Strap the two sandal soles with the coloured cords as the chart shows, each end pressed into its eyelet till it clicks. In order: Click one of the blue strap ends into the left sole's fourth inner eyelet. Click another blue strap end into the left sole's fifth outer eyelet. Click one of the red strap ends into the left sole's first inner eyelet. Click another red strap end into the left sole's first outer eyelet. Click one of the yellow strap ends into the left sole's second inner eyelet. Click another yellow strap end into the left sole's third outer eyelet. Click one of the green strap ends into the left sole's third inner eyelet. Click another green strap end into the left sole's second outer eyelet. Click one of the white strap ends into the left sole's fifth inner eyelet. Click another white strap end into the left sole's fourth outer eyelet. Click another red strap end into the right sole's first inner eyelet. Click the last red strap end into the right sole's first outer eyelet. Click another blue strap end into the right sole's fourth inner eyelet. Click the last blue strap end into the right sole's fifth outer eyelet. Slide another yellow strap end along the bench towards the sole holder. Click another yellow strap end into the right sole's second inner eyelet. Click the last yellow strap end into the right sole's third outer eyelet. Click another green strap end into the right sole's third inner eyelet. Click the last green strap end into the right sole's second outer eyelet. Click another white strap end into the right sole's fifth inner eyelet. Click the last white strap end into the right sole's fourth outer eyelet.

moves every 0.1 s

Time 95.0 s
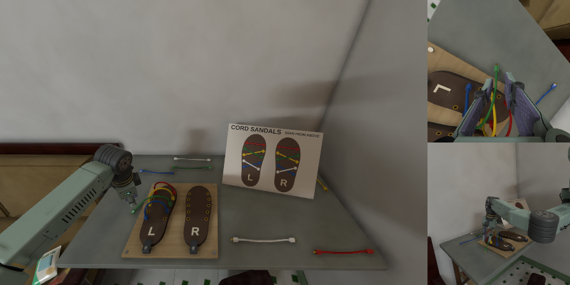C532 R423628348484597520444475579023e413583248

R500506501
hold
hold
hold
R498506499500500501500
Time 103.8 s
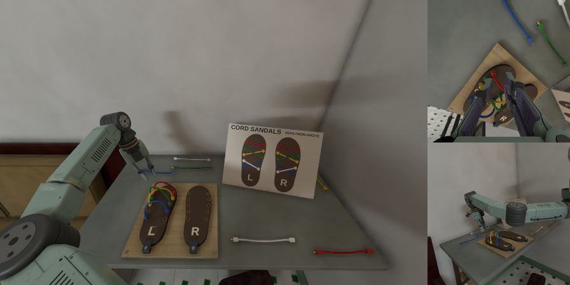C532 R434617374523597501579481558023e423577286

R531500532509534507500
R531501532508534507500
R532500533508534507500
R531500532507534508500
R531500532506535508500
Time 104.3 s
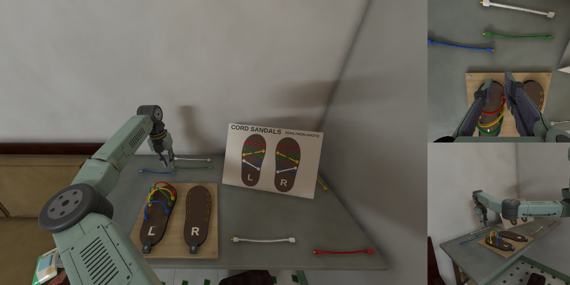C532 R451617392510599504599490496023e433574302

R532500532505535508500
R532500533505535508500
R532500532504535509500
R530500531503534509500
R531500528502535509500
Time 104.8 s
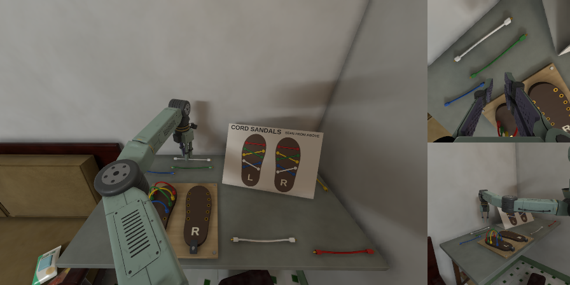C532 R466617408500600507580504440023e450571318

R529500520501534509500
R528500505500535510500
R526500489500535510500
R523500474499534510500e483500490
R522500464497534510500e480499487
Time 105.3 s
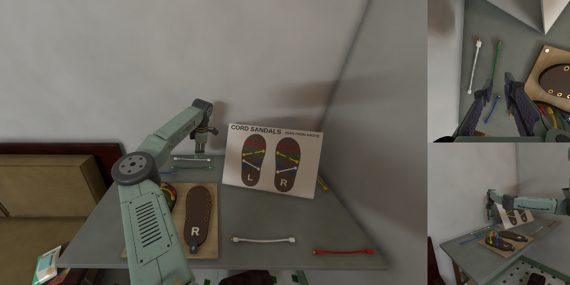C532 R481617411488599511525514404023e454569320

R522500461496533510500e482493486
R522500461495533510500e487491489
R522500460494533511500
R522501460493533511500
R522501460491533511500
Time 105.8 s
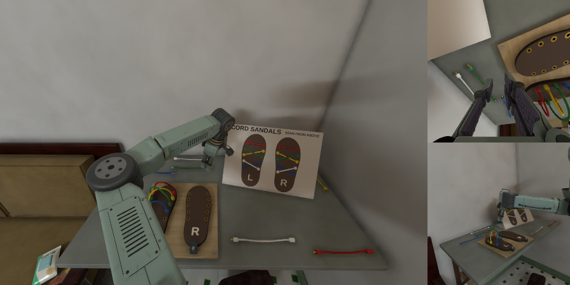C532 R494618390476596516461505408023e447565314

R522500461491532512500
R522500460490532512500e505480498
R523500460489533512500e508474498
R523500460489532512500e512478501
R522500460488531513500
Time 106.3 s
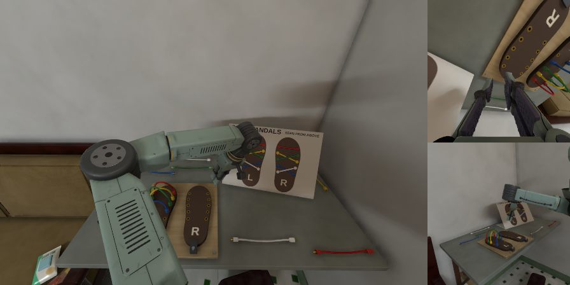C532 R506618369465592519417478449023e450554313

R522500461487530513500
R523500461487530513500
R523501460486531513500
R522501461485530514500
R522500461485529514500
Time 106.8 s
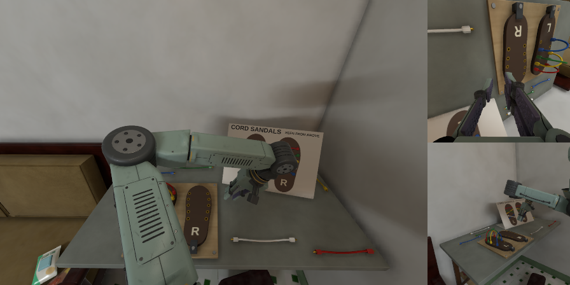C532 R520618346453586521415450516023e461549318

R523500460484529514500
R523500461483528514500
R522501462483527515500
R520505465482527515500e544492511
R517511470482527514500e542495509
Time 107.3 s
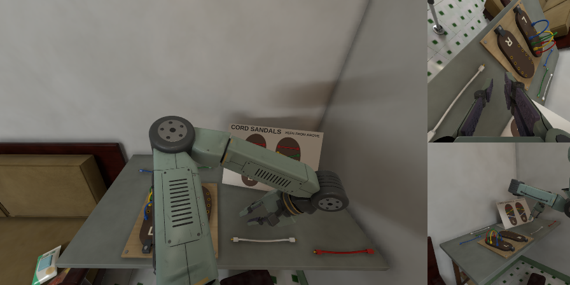C532 R532619325443578524454445570023e481546326

R512521480481526515500e537509512
R507532489480525515500e535509509
R501534497485518511500e524509506
R497531500490512507500e513515507
R496523501495506503500
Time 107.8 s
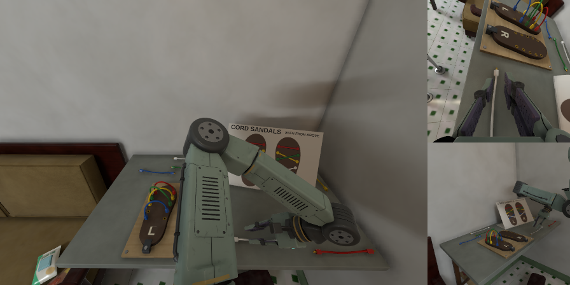C532 R534634319435572526498464593023e497552331

R497514501498502500500
hold
R499502500
R500500501
hold
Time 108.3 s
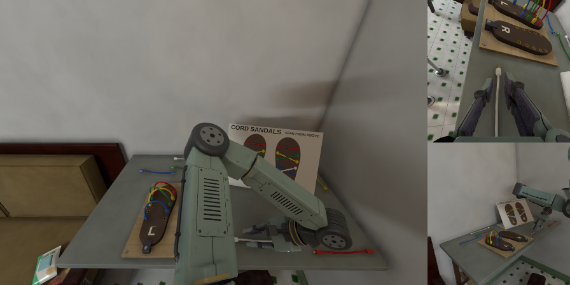C532 R533638320435572525499466594023e497554331

R499500500
R494502501
R487505502
R482508504
R481511504
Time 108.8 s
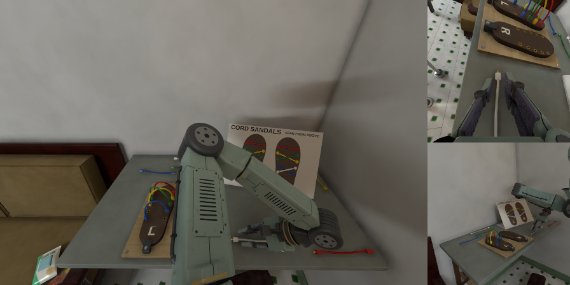C532 R530639320435572525499466594023e492554331

R484511504
R490509504
R494506502
R497504501
R498502501
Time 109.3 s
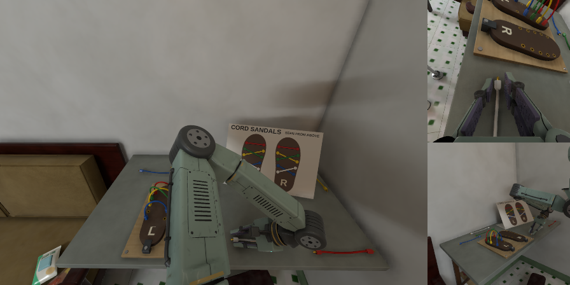C532 R523644322435572525499466594023e488556331

hold
hold
R500501500501500500477
hold
hold
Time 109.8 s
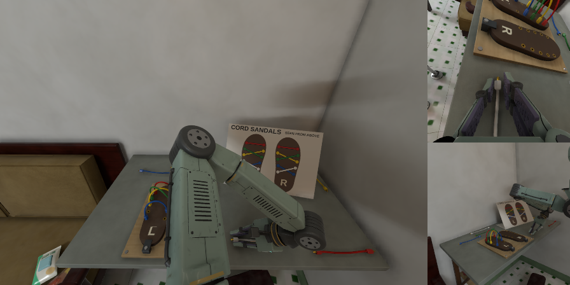C532 R523644322435572526499466594019e488556331

hold
hold
hold
hold
hold
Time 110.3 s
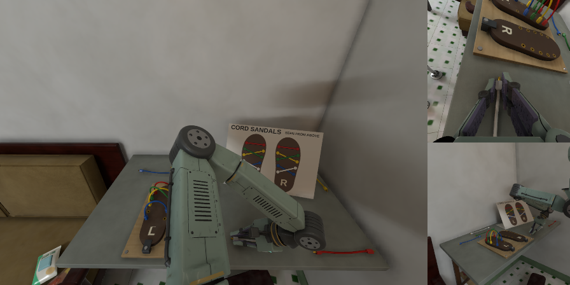C532 R523645322435572526499465594012e488556331

hold
hold
R500497501
R499493501
R497487502
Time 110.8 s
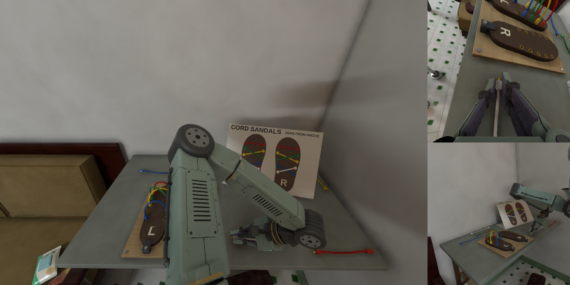C532 R523642323436572526499465594012e487555330

R494480504501499499500
R491471507505495495500
R488464509510489492500
R484457511514486489500e457475473
R482451513517484486500e446485469
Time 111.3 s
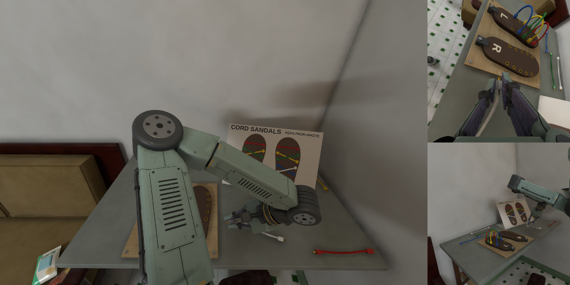C532 R517623327442576529479452585012e472542321

R479447515518483485500e445485463
R477445517519482485500e451481456
R478445517518482487500e460483457
R479446516515482489500
R478446517513482491500
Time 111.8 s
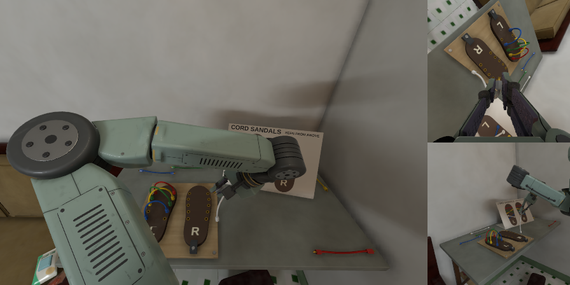C532 R505594335451580536441440554012e448534299

R477447519512482491500
R474453521511482492500
R471461524511482493500
R468470527511482493500
R464478529511482493500
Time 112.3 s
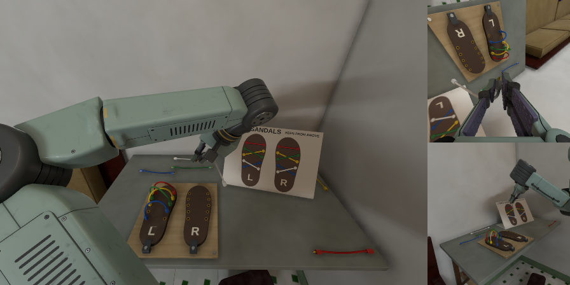C532 R489572348452580536420443518012e440532285

R459486528511482494500
R455492525511482494500e483515489
R453497517511483494500e479520487
R452500507511483494500e479518480
R452500495511482494500
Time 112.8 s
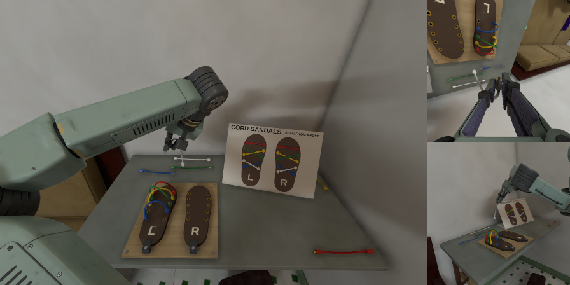C532 R464569356449579535414454479012e431539277

R452500484511482494500
R452501474510483494500
R452501467509483494500e482512449
R451500463509482495500e489504442
R453500463509482495500e493505444
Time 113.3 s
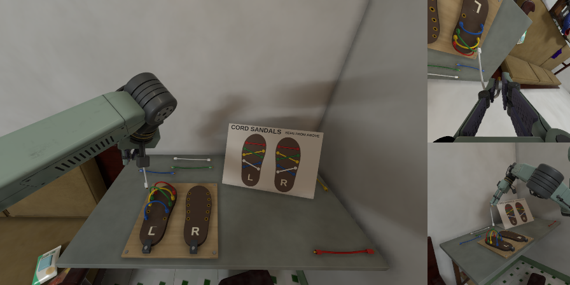C532 R441569342447578533421468448012e421545251

R455502464508482495500e494513451
R456505466508482495500e498512454
R461511470508482496500e500512458
R467518474508482496500e504506463
R474528480508482494500e505505468
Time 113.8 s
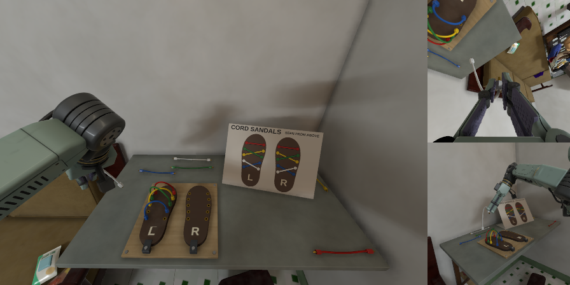C532 R417575323444578527444487418012e421551227

R481536485509482493500e502511477
R491543492510482493500
R500548499510483493500
R509547504510485493500
R518543507509487493500
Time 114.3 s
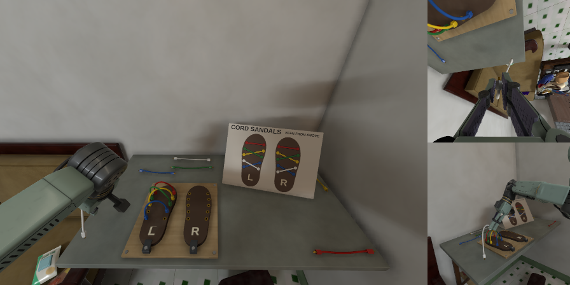C532 R416599321446581524472510405012e419561222

R525536510506493494500
R531531514503498495500e492515524
R535526516500500495500e492511531
R539523518498500495500e493506540
R541523519495501494500e496500546
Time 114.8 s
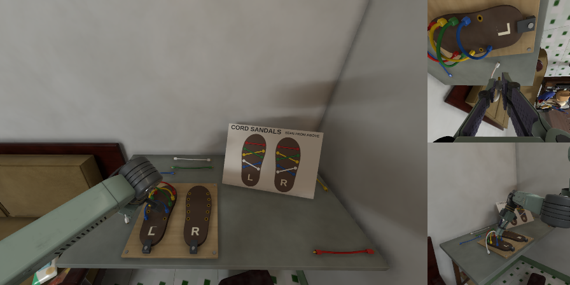C532 R432614329452584524477515404012e415567236

R540524518493501494500e501488548
R534524516491500495500e505487549
R530524514491500496500e506496547
R526524512493500498500e505505540
R520521509495500499500
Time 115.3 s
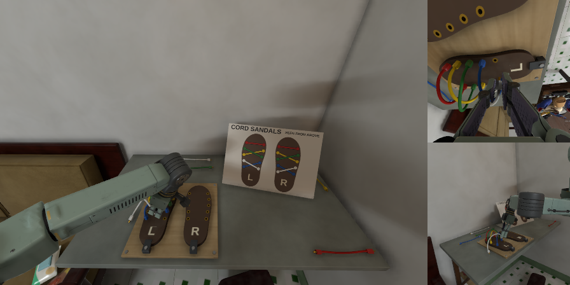C532 R452628338459590511478501403012e417564262

R514517506
R509512503
R506508502
R503505501
hold
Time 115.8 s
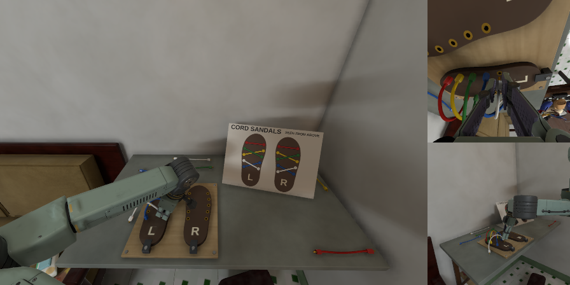C532 R455633339459591509478500403012e418567269

hold
hold
hold
hold
hold
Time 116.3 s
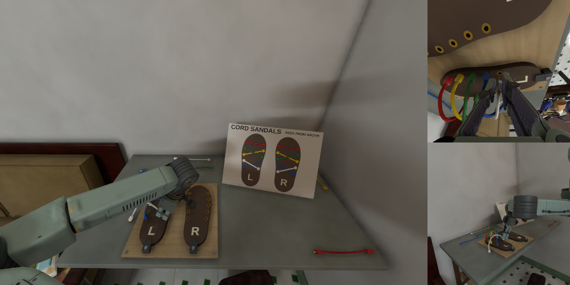C532 R455633339459591510478500403012e418567269

hold
hold
hold
R500502499501500500500
R500504499502500499500
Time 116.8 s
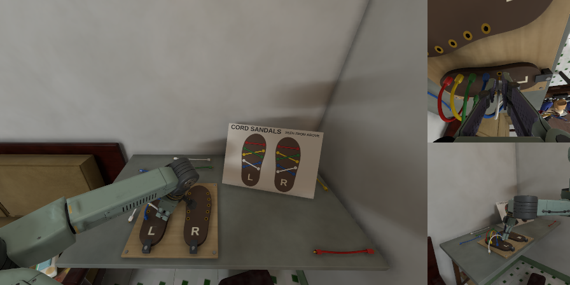C532 R455634339459591510478501403012e418567269

R500505499503500499500
R500504499
R501504499
R500505500
R501505500
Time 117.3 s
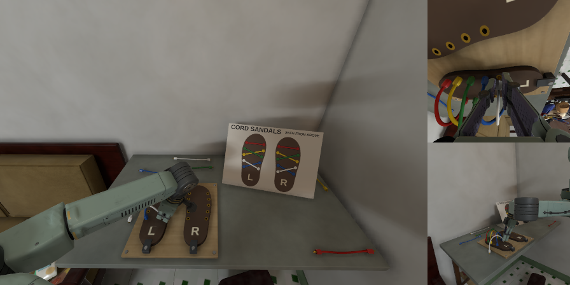C532 R455636339460591512478504403012e417569267

R502503500
R504503499
R506503499
R507503498
R508503498
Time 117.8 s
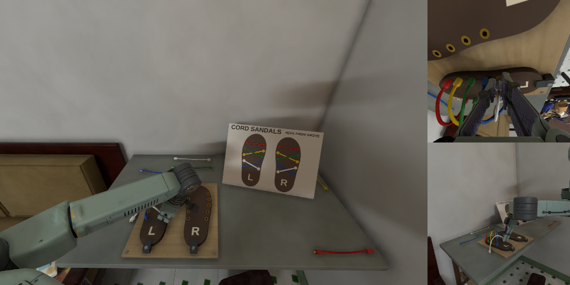C532 R457636338458590513478504403012e417569269

R507504499
hold
R503505500
R502506500
R501507500
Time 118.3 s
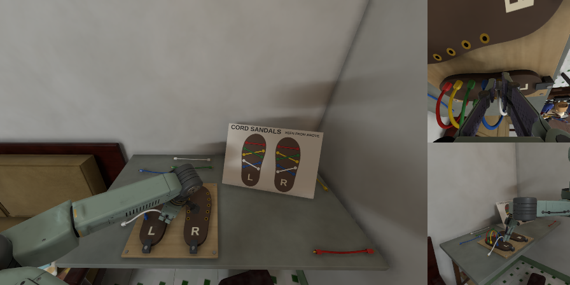C532 R458637338459590513478504403012e417569270

R501507500
R501508500
R501509500
R501509500
hold
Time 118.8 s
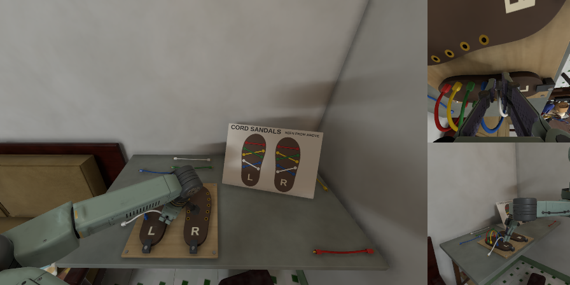C532 R458638338459590513478504403012e417570270

hold
R501504501
R500501501
R500499501
R500498502500501499510
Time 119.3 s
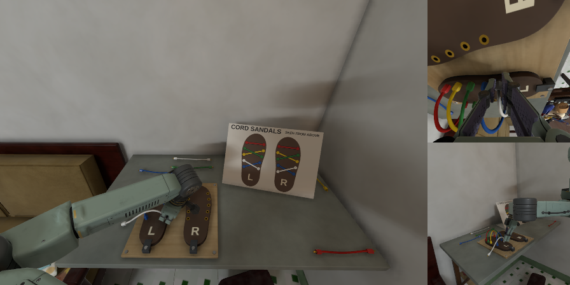C532 R458638338460591512478503403012e417569269

R500497502500501500508
R500498501500500500500
hold
hold
R502497499
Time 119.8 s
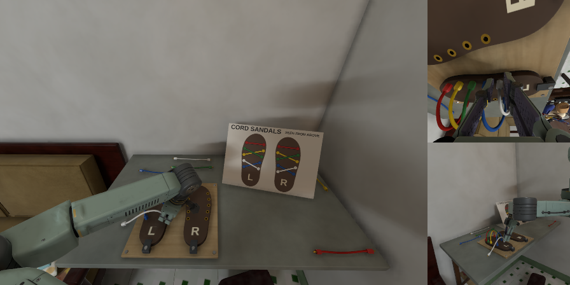C532 R458637339460591512478503403020e417569269

R506494498
R511487497
R515482495501498500503e504488507
R511481495506489498500e504485502
R505481497510478496500e504475496
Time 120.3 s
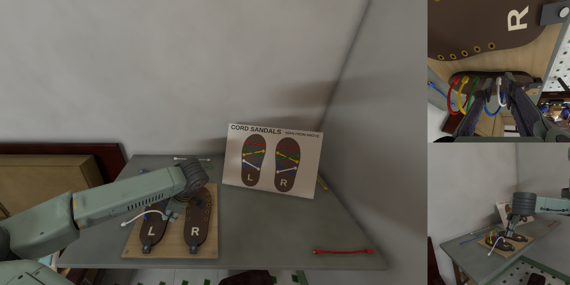C532 R463629337460591513489510401023e419564271

R499482498513471494500e502478490
R494483499514469494500
R492484499515469494500
R491485499515468494500
R490487499514468493500
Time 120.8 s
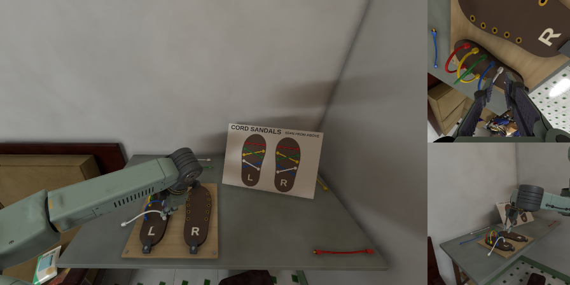C532 R460620336462591515547533418023e418558265

R488490499514467493500
R485494499514468493500
R483498499514468494500
R482499498514467493500
R483500498514467493500e494513482
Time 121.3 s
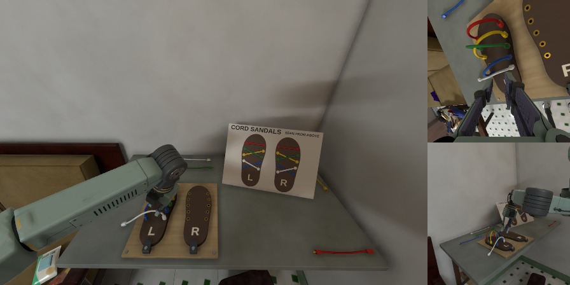C532 R451618335464592517587539471023e416561256

R482500498514467493500
R482500499514468493500
R482500499514468493500
R482500498513468493500
R482500498513468492500
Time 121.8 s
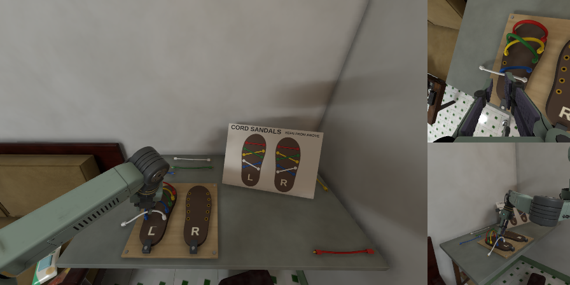C532 R441618334466592519589526537023e414568247

R482500498513468492500
R482500498513468492500
R482501499513467492500
R483502499513468491500e499519489
R484503499513468491500
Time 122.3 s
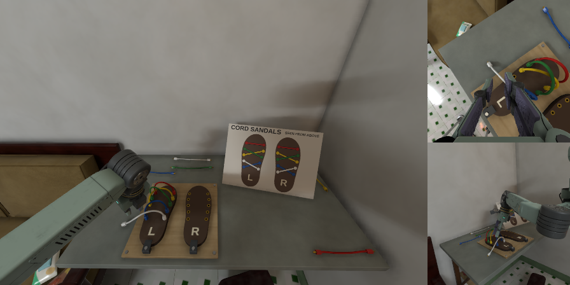C532 R432619333468592522552498585023e414576240

R485507498512467491500
R487510498512468492500
R488513499512467492500
R488515499512468491500
R490517500509476493500
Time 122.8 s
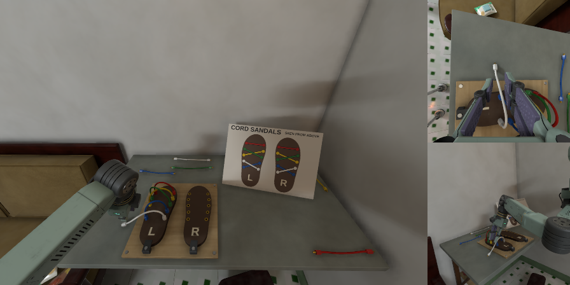C532 R425625332469592524494473596023e414587235

R493518501506485495500
R496515501503493498500
R497512501
R499506501
hold
